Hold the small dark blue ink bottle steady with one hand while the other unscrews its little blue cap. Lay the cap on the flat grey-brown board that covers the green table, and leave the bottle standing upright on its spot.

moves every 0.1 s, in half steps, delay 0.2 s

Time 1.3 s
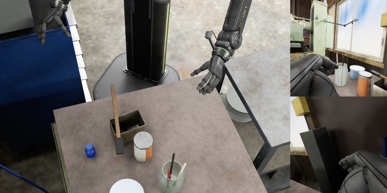C556 R418762491532554422412486455081t513490603i518589604m503590605r489590602l476588586e432735610 L547766445426557465486537592080t513510603i518411604m503411605r489410602l476412586e593709540

hold
R502500500 Lm500501500
L502500500i498500500m500516499r500509501l500502501
Li497500500m500537488r500536496l502520506
Li496500500m501548468r502554473l505545497
Li497500500m502537463r502545457l506552474
Lm502517472r502522461l504534460
Li499500500
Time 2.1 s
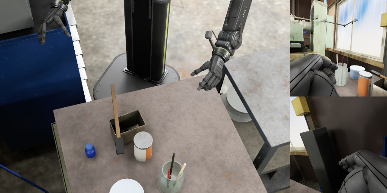C556 R418762491532554422412486455081t513490603i518589604m503590605r489590602l476588586e433735610 L547766445426558465486537592065t513510603i514411604m504455585r490456589l479445590e593709540

Lm500501494l500501487
Lm500500496r500499496l500499495
R502494498t500506501i500494501m500494500r500494500l500496502 L486496494498502494500t500494501i500506501
R504488496498498498500t500511501i500489501m500488500r500488500l500491504 L464490487497504484500t500489501i500511501
R508482494496496496500t500508501i500491501m500488500r500488500 L439482478493508472500t500488501i500511501
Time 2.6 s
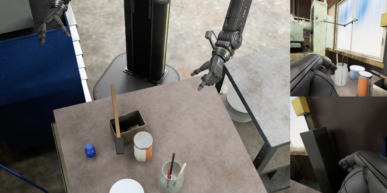C556 R418762491532554422412486455081t513490603i518589604m503590605r489590602l476588586e433735610 L547766445426558465486537592060t513511603i513411604m505464564r491467558l482468552e593709540

R510480494496494494500t500505500m500495500r500496500 L421478473491510464500t500487500i500512500
R512476494496494494500t500502500r500498500l500498501 L409476469489512458500t500493501i500508501r500500499
R514474494496494492500t500513501i500494501m500498500r500499500 L405478469489512458500t501475498i501526497m500500498r500500498l501500498
R518472493494492492500t500502500i500499500m500498500 L405480469492512456500t500497500i500502500m500500499r500500499l500501500
R522470493494492492500t500508500i500497500m500497500 L405482471492512456500t501480497i501518497m500500499r500500499l500500499
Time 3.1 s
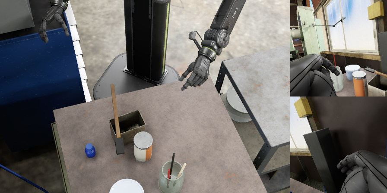C556 R419758490536551422413488452066t513500605i518579606m503578605r489579602l476579590e430735610 L535763441437570466499543590036t513495605i513427605m505464563r491466556l482467550e591712537

R522470493494492492500t501518498i500492500m500494500 L403482471490512456500t499509500i499489501m500500501r500500501l500500501
R524468491494492492500t500497500i500501500m500501500 L403484471489514458500
R524470491492492490500m500502500 L403486471489514458500
R526470491492490490500i500505499m500503500 L405488473490514456500t500506500
R526472493494490490500t500494499 L403490473490512456500
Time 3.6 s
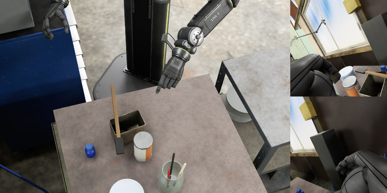C556 R424751489543545422415492448050t513512605i518573606m503575605r490577602l476578590e426735610 L512759434462585464524546585028t512489605i512432606m505464562r492466555l482467550e584718526

R528472493494490492500 L403492473490512456500
R528472493494492492500 L403494471491512458500e425520417
R528474493492492492500 L403496471491514458500e417518419
R530476493494492492500 L403498473491514458500e409516427
R530478493494492492500 L403500473489514458500e400514434
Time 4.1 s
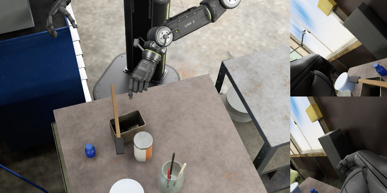C556 R429746487551539423418495443062t513502604i518576605m503577605r490577602l476578590e423734608 L494758428485591460544542580032t512492605i512430606m505463562r492466555l482467550e571724509

R528478493494492492500 L403500473489512458500e394510440
R526480495494492492500 L403502473489512458500
R526482495494494492500 L403506471490512456500
R524484495496494494500 L403510471490514456500
R524484495496494494500 L405514469489514458500
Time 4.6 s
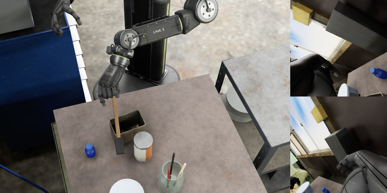C556 R435741485557532425421497439062t513502604i518576605m503577605r490577602l476578590e422735607 L473759421510588454562530572032t512492605i512430606m505463562r492466555l482467550e550727495

R524486495496494494500 L407520469489514458500
R522486497 L417526467489512460500
R520488497496496496500 L427532467491510462500
R518488497496496496500 L447536472493510468500
R518490497496496496500 L469540475495508474500
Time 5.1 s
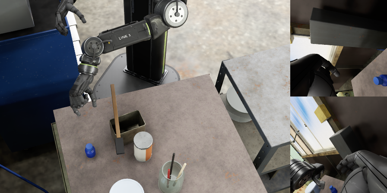C556 R440737484562527426423499436062t513502604i518576605m503577605r490577602l476578590e422735605 L452763413535575445577511563033t512492605i512430606m505463562r492466555l482467550e524723486

R514492498 L487534484497506482500
hold
L502508498
L504502502500502500500
hold
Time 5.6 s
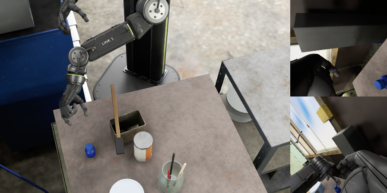C556 R442736483564525427425500434062t513502604i518576605m503577605r490577602l476578590e423736604 L446769408544567440580500560033t512492605i512430606m505463562r492466555l482467550e508718485

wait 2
L504500500
R506500502 L506500500
L506498502
L506498502
hold
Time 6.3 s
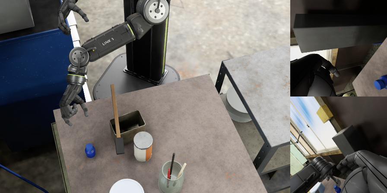C556 R442736483564524427425500434062t513502604i518576605m503577605r490577602l476578590e423736604 L446769408544567440581500559033t512492605i512430606m505463562r492466555l482467550e508718485

R504498500
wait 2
R504500502 L502500502
R504510502e488510500 L502510502e496508498
R504528502e488526498 L502526502e498526498
R502546500e490542498 L504546500e496542498
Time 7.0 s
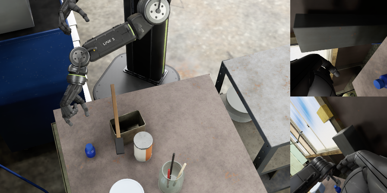C556 R443735483564524427425500434062t513502604i518576605m503577605r490577602l476578590e423736604 L447769408544567440581500559033t512492605i512430606m505463562r492466555l482467550e509718485

R502560500e498550500 L504558500e492548502
R502560500e500550500 L502560500e492548502
R502556502e500550500 L502556502e494548502
R502550502e498550500 L502550502e496550500
R502540502e494552498 L502540502e502550498
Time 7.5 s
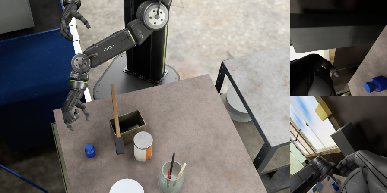C556 R443745483564524427425500434062t513502604i518576605m503577605r490577602l476578590e422744604 L447779408544567440581500559033t512492605i512430606m505463562r492466555l482467550e508726485

Re494538496 Le504538496
R504510500
L504500500
hold
hold
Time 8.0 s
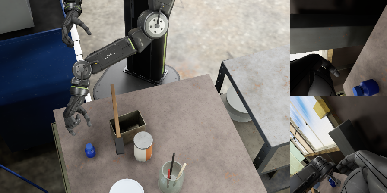C556 R443753483564524427425500434062t513502604i518576605m503577605r490577602l476578590e422753604 L446786408544567440581500559033t512492605i512430606m505463562r492466555l482467550e509735485

hold
hold
L513516484t500496500i500502500
L521534469t501491500i501506500m500500499r500500499l500500499
L528544457498498500500t500496500i500503500m500500501r501500500l500501500
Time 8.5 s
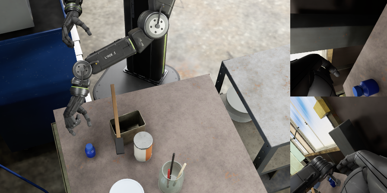C556 R443753483564524427425500434062t513502604i518576605m503577605r490577602l476578590e422753604 L447787408544567440581500559032t512492605i512430606m505463562r492466555l482467550e509735485

L528544457t500495500i500504500m500500499r500500499
L523538465t499500500m500500501r500500501l500500501
L519530471t500496499i500506499m500500499r499500500l501500500
L517522479t500499500i500501500m500500501
L514512488e424450507
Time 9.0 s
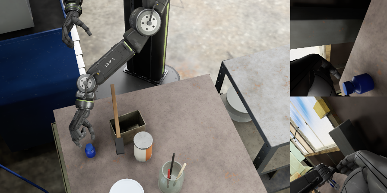C556 R443753483564524427425500434062t513502604i518576605m503577605r490577602l476578590e422753604 L452795400545566440580500560023t513485605i513435606m505464562r492466555l482467550e502731484

Lt500501500e446462508
Lt500501500
L504498504502500500500
Lt500498500i500504500
L504498502t500495500i500506500
